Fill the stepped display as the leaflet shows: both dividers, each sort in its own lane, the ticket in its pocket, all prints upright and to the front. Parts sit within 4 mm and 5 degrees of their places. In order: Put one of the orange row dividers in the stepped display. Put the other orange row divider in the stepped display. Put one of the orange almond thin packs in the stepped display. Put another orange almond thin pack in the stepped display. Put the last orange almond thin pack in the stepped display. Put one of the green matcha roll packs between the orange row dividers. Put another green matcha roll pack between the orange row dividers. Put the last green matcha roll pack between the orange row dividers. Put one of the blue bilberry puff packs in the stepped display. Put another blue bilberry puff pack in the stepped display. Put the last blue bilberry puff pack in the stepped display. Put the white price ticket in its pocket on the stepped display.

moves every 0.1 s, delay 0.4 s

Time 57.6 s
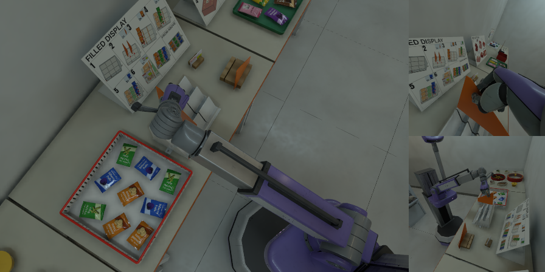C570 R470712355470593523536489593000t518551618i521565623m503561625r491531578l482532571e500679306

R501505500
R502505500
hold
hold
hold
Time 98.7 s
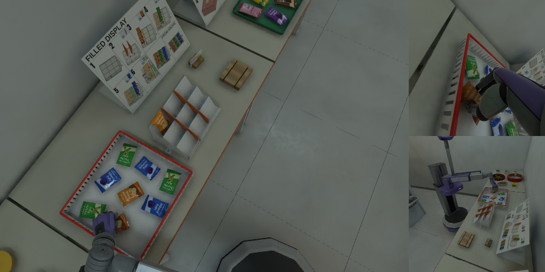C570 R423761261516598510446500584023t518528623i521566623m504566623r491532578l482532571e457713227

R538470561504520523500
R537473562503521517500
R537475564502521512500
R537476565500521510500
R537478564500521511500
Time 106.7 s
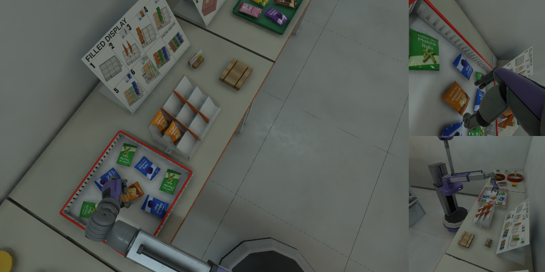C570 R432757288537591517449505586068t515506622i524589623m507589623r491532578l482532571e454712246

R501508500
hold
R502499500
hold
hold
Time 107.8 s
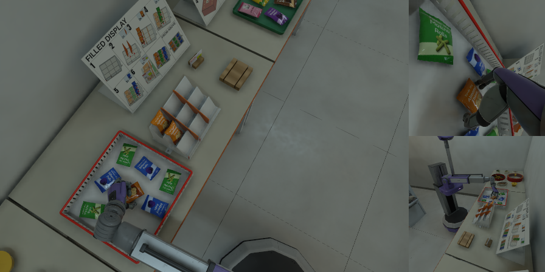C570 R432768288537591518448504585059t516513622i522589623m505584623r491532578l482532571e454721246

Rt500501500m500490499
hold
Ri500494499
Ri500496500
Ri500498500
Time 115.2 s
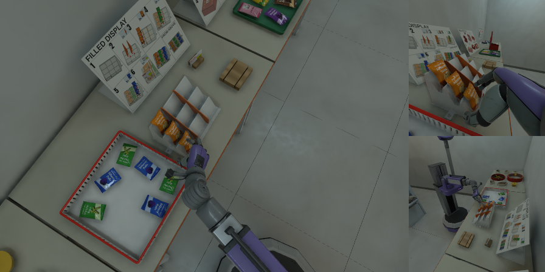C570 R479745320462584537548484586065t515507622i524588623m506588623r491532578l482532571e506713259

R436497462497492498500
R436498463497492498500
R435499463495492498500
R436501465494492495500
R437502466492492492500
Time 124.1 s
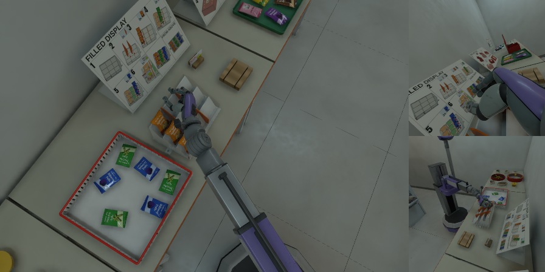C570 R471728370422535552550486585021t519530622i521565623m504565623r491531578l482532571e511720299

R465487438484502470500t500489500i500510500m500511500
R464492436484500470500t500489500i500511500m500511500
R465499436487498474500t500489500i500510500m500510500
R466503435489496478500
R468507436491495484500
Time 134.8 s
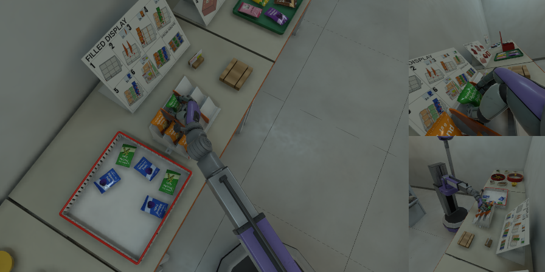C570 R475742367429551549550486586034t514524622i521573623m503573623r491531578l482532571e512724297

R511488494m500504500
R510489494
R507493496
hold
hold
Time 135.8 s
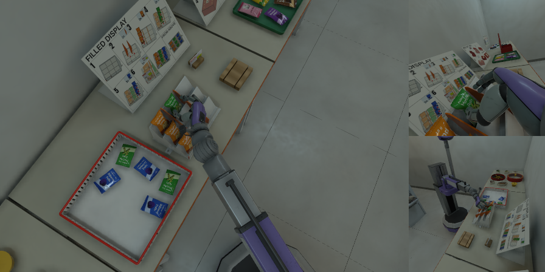C570 R480738364430551550550486585043t515518622i524576623m507577623r492531578l482532571e516720294

R504494493500498492500t500497500i500504500m500503500
R507489485500496483500t500493500i500507500m500507500
R506486476500493473500t500490500i500510500m500510500
R502489471500490467500t500490500i500508500m500509500
R497493466501485463500t500494500i500506500
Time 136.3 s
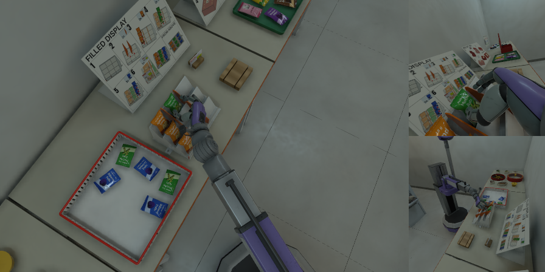C570 R480738364430551549550486585044t515518622i524577623m507577623r492531578l482532571e516720293

R494497462502482464500
R492500456503477467500
R491504451504474471500
R489507446505469476500
R488511442505466480500
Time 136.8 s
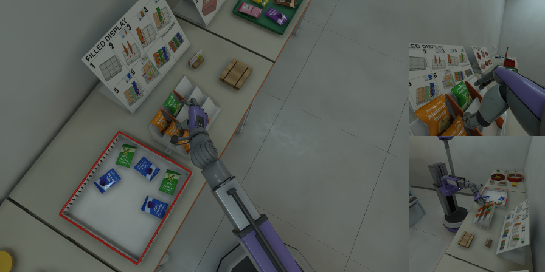C570 R482734351456580541522466591067t515507622i524589623m507588623r492531578l482532571e514708283

R487513442504465482500
R487515444502465481500
R486515450500466479500
R487516455498467476500
R488517463496469474500
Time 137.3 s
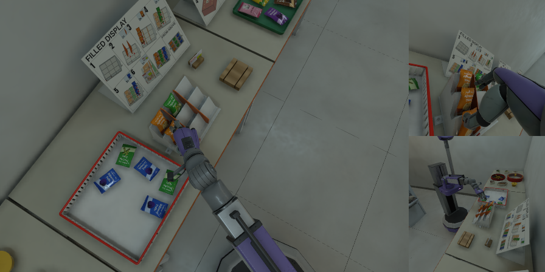C570 R477738325477592533462461584068t515506622i524589623m507589623r492531578l482532571e518708266

R489519470494472474500
R492522480494479479500
R496522488496486486500
R499515495498493493500
hold
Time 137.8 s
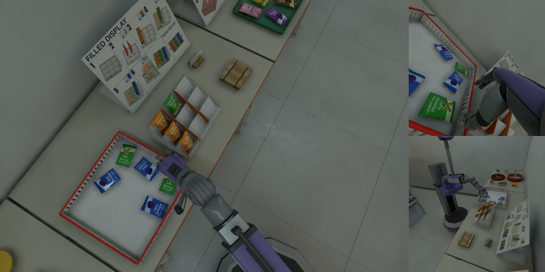C570 R471747303500597525414487549068t515506622i524589623m507589623r492531578l482532571e512706262

hold
hold
hold
R491504505501499507500
R481510509503497513500
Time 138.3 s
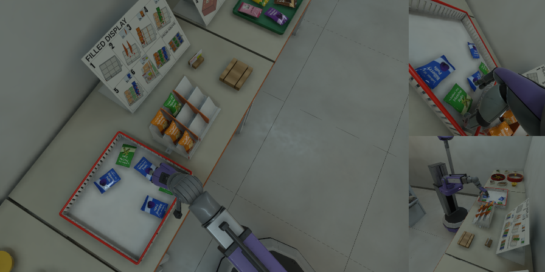C570 R470754298513597522406505533068t515506622i524589623m507589623r492531578l482532571e508708264

R477516510504497515500
R481520508504498513500
R489520505503499508500
R496518502
R497511501
R494504502500500501500
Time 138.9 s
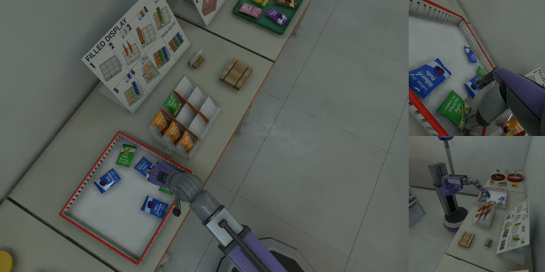C570 R462759301498597525405490530068t515506622i524589623m507589623r492531578l482532571e508716265

R492500503
R492500503
R495499502
hold
R501492500
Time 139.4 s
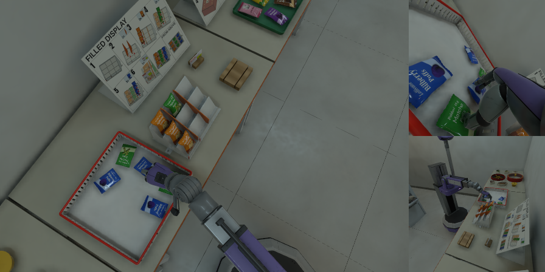C570 R458765303493596527406485530068t515506622i524589623m507589623r492531578l482532571e506721266

R503486499500500499500
R510484497498501495500
R518487494497502490500
R523488492495504487500
R524489492495504486500
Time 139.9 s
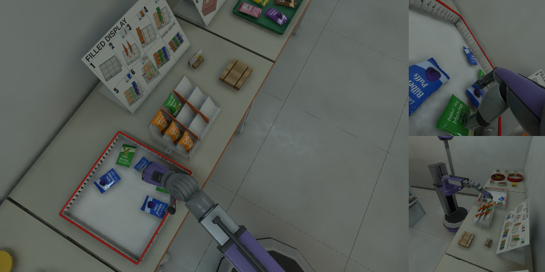C570 R456763303493596527406485530068t515506622i524589623m507589623r492531578l482532571e505719267

R516492494
R508496497499501496500
R502499499
hold
hold
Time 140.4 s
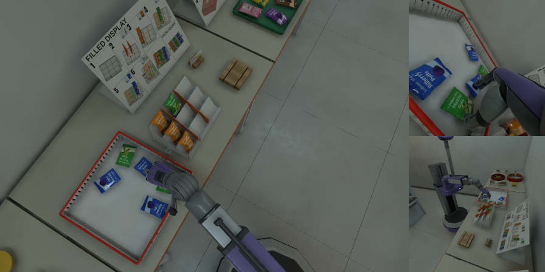C570 R466758300511597521406503534068t515506622i524589623m507589623r492531578l482532571e505710266

hold
R500509500500497499500t500502500m500498500
R499519500500495499500t500501500i500501500m500499500
R500523500t500508500i500497501m500496500r500500498l501500499
R501519499501498500500t500501500i500501500m500499500r500500499l500500501
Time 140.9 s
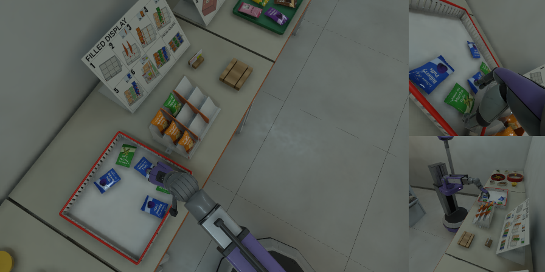C570 R466757300513597521406505535068t515506622i524589623m507589623r492531578l482532571e505710265

R501516499i500501500m500499500l500500501
R501512500t500507499i500497500m500496499r500499498l501500499
R501507500t500499500i500501500m500501500r499500500l501500500
Rt500499500i499500500m500501500
Rt500495501i500499500m500503501r500500501
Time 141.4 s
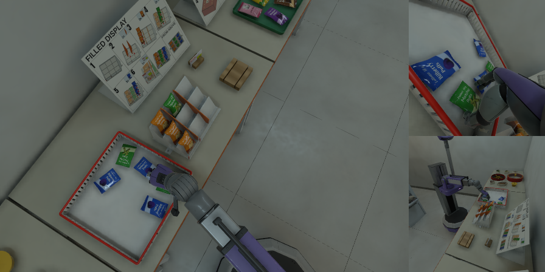C570 R466766300513597522405506530062t515510622i524589623m507586623r492531578l482532570e505718266

Rt500497500i500498500m500501500l500501501
hold
Rt502515500i498501500m497490500
Rt503522499i498494500m497492501
Rt503520499i499489501m498492501
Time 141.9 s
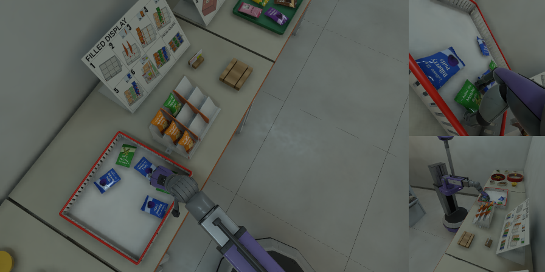C570 R466769300513597522405506530063t515509622i523588623m507587623r491531578l482532570e505719266

Rm500492501
Ri500491500m500491500
Rt500502500i499487499m500490499
Rt500500501i499486499m500491499
Ri499489499m500494499
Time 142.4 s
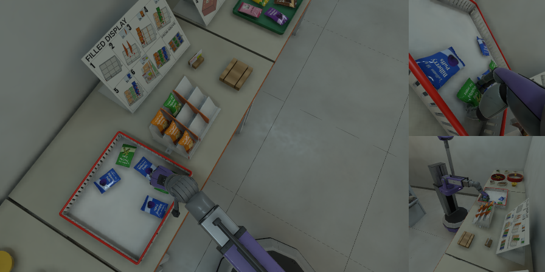C570 R466769300513597522405506530036t518528622i522580624m504578624r491531579l481533571e505719266

Rt500501500i500493499
Ri500498499
Ri501500500
Ri500501500
hold
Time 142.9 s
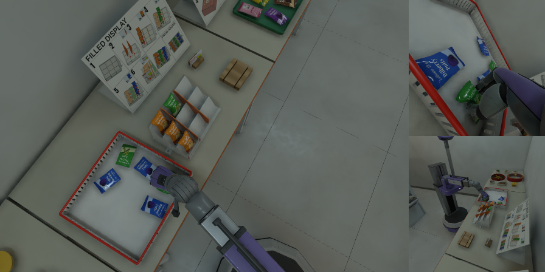C570 R466769300513597522405506530024t518527623i521565623m504566623r491531579l481533571e505719266

hold
R501494500
R501488500i500499500
R500478499500501502500
R499468498501504504500
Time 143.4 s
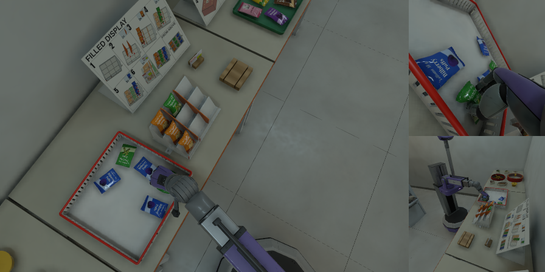C570 R466769300513597522405506530023t518528623i521566623m504566623r491531579l481533571e505719266

R498454501504511510500
R499444507507517516500
R503445518506522522500
R507453527503526525500
R510463537500528526500
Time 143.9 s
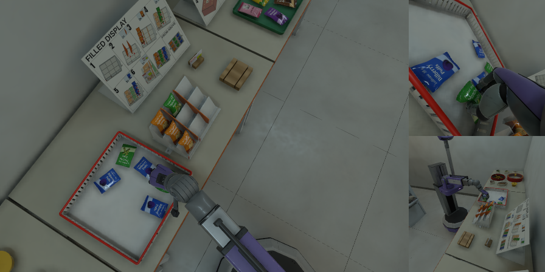C570 R465759299510597522406502533023t518528623i521566623m504566623r491531579l481533571e506711264

R512470544499530526500
R514476552498532523500
R515481556496533520500
R515486559495534519500
R516490559495533520500
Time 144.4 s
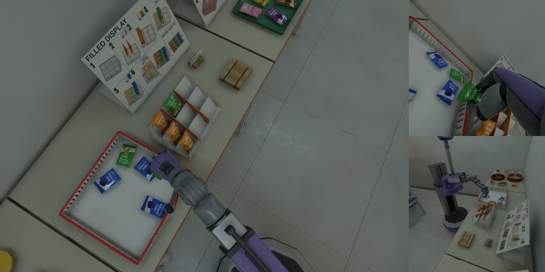C570 R466736311485595528432469566023t518528623i521566623m504566623r491531579l481533571e513703264

R516495557495531523500
R516498552496528527500
R517503545497524531500
R516506539499520533500
R516511534499517535500
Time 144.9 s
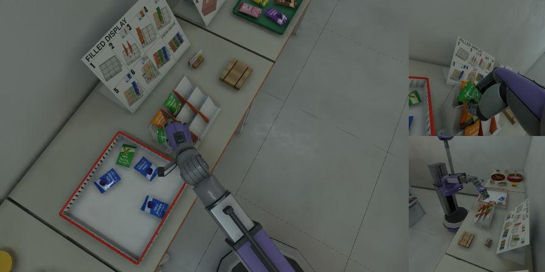C570 R473729338469589533489462592023t518528623i521566623m504566623r491531579l481533571e510701279

R515515528499514535500
R514520519499510529500
R511520510500506520500
R507514503500503510500
hold
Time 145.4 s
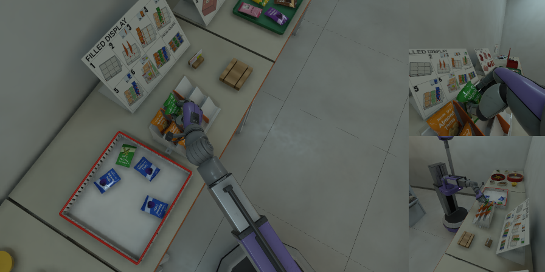C570 R479731359440567545539475589023t518528623i521566623m504566623r491531579l481533571e515712291

hold
R501499500
hold
hold
R506512497501500500500
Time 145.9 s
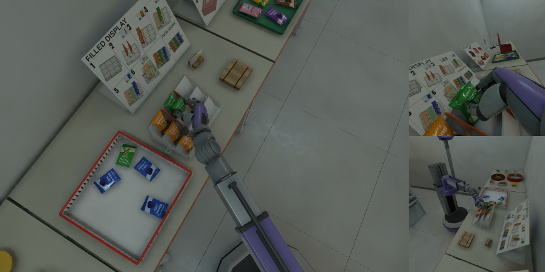C570 R482737363429551549550487586023t518528623i521566623m504566623r491531579l481533571e518720292

R510524495502500500500
R511530495
R510526496
R508521497
R507516497
R503508498
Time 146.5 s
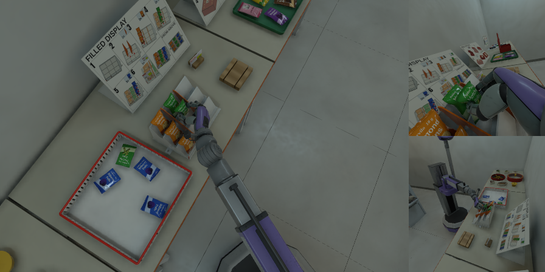C570 R484744362430550550550485585023t518528623i521566623m504566623r491531579l481533571e520727290

R502503499
hold
hold
hold
Rt499494500i500506500m500507500
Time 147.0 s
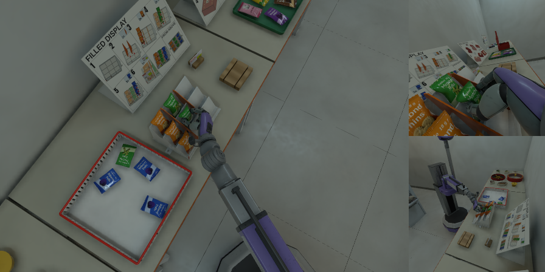C570 R486751361429550550550485585023t518528623i521566623m504566623r491531579l481533571e522732289

hold
Ri500505500
hold
Rt499498499
Rt499497499m501502500
Rt498496499
Rt498494499m501503500
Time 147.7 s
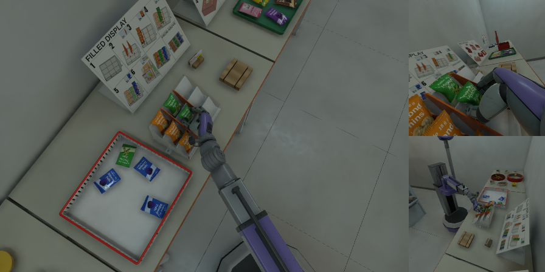C570 R487751361430550550550485585034t517523623i521572623m504572623r491531579l481533571e522732289

Rt497493500m500503500
Rt496491501m499503500
Rt496490503
Rt495489503m498503501
Rt495490503m498502502
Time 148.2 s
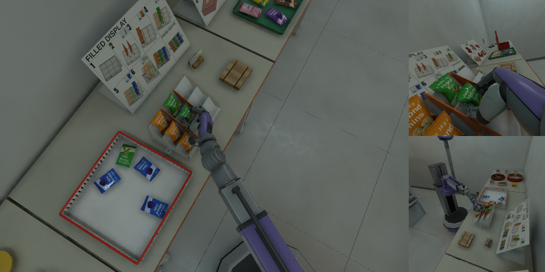C570 R487751361429550550550486585033t517524620i521572623m505573623r491531579l481533571e522732290

R501499499t498496501m499501501
R503497498t501502498m501500499
R506494496i500501500
R509490494t501501498i500502500m501501499
R511488494t500498499i501504500m501503500
R511488494t500498500i502504500m501503501
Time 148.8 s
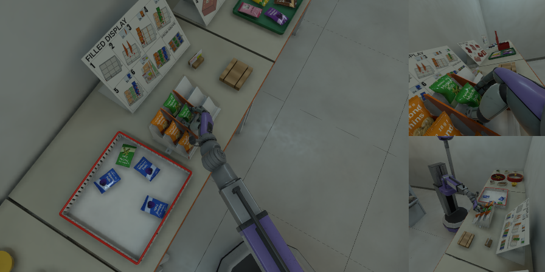C570 R487751360430550550550485585038t514519624i521572623m503573623r491531579l481533571e523732289

R509491496m502502501
R505495497t500499500i501501500
Ri501500500
Rt500499500
hold
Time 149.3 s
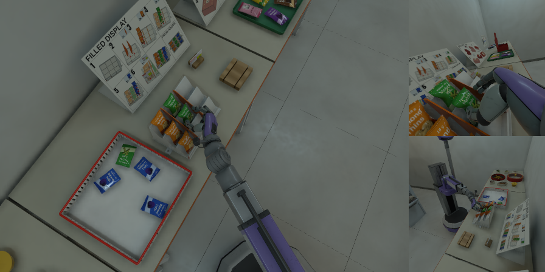C570 R491746358430550550550485585042t515519622i523577623m505576623r491531579l481533571e527728286

R501498499500500499500t500498501i500501500m500502500
R500491495500499492500t500495500i500505500m500505500
R498483489501496485500t500492500i500508500m500508500
R489476483501492476500t500490500i500510500m500510500
R477475480501489469500t500492500i500508500m500508500
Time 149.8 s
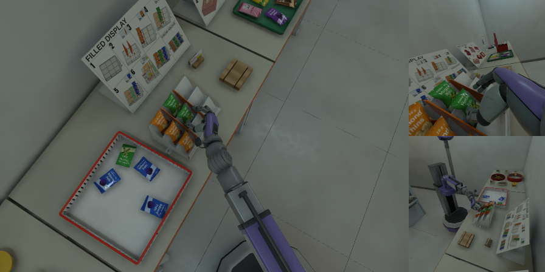C570 R492746357430551550550485585044t515518622i524577623m506577623r491531579l481533571e527728286

R465474478501486466500
R459476477501483467500
R452478475502479470500
R446481474504475473500
R440486475506471477500
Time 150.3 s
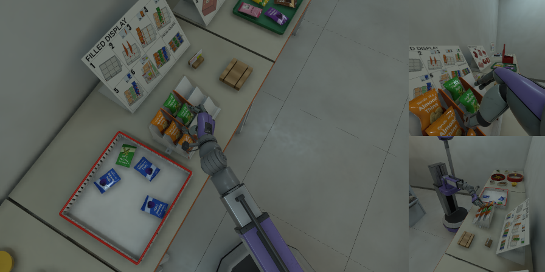C570 R484737350450575543528467590067t515507622i524589623m506589623r491531579l481533571e519713282

R438492476507469480500
R438500479508467483500
R441507481508467485500
R448515482507468484500
R455521483507470481500
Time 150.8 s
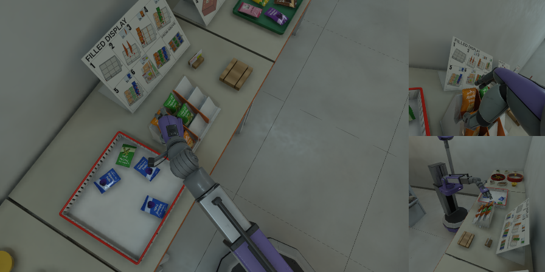C570 R458730337472590533473459587068t515506622i524589623m506589623r491531579l481533571e500702279

R463525484506472477500
R470528485505474474500
R476528487504477472500
R481530488504480471500
R487529492503485477500
